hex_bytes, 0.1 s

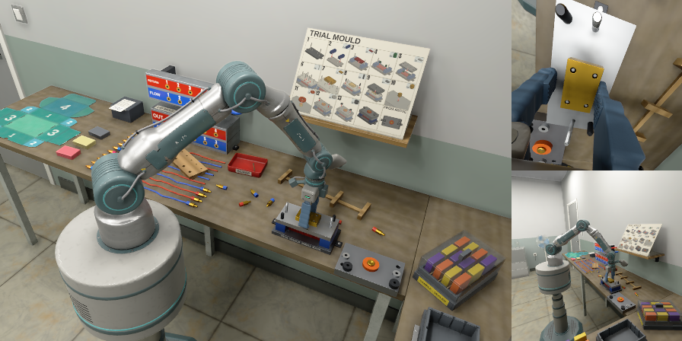R 215 979 1067, 2 100 5, 45 -5 89, 62. Camera 1059, 1 60 80, 100 -2 0

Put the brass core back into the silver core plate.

8028037BB8008008004EC
